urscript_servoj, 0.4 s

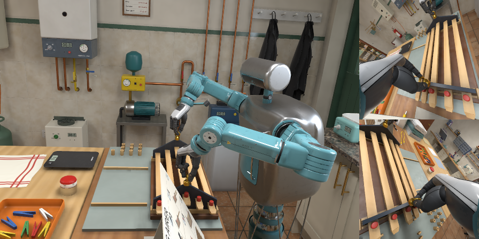R joints 123 45 -94 125 80 -67 53, 465 -97 1031, 0 0 -100, 85 53 0, 0, tips 13 40 122, 17 51 122, 7 44 66. L joints 131 71 -108 102 118 -64 -28, 499 304 1032, 0 0 -100, -56 83 0, 6, tips 16 -32 125, 15 -62 126, 7 -44 75. Torso joints 232. Base. Camera 699 1168 1516, -18 -93 -31, -98 17 6
servoj([2.1381, 0.7843, -1.6353, 2.1751, 1.4005, -1.1663, 0.9297]) # right
rq_move(255) # right
set_thumb([0.013, 0.040, 0.122]) # right
set_index([0.017, 0.051, 0.122]) # right
set_middle([0.007, 0.044, 0.066]) # right
servoj([2.2821, 1.2325, -1.8875, 1.7864, 2.0553, -1.1207, -0.4846]) # left
rq_move(239) # left
set_thumb([0.016, -0.032, 0.125]) # left
set_index([0.015, -0.062, 0.126]) # left
set_middle([0.007, -0.044, 0.075]) # left
set_torso([0.232])
set_base([0.000, 0.000, 0.0000])

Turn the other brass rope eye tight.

servoj([2.2595, 0.4689, -1.7248, 2.1136, 1.3925, -1.6576, 1.9583]) # right
set_thumb([0.016, 0.037, 0.124]) # right
set_index([0.016, 0.058, 0.125]) # right
set_middle([0.007, 0.044, 0.069]) # right
servoj([2.0915, 0.9485, -1.7578, 1.3216, 2.3810, -1.6373, -1.4598]) # left
rq_move(247) # left
set_thumb([0.014, -0.034, 0.124]) # left
set_index([0.016, -0.060, 0.125]) # left
set_middle([0.007, -0.044, 0.074]) # left
set_base([0.000, 0.000, -0.0001])
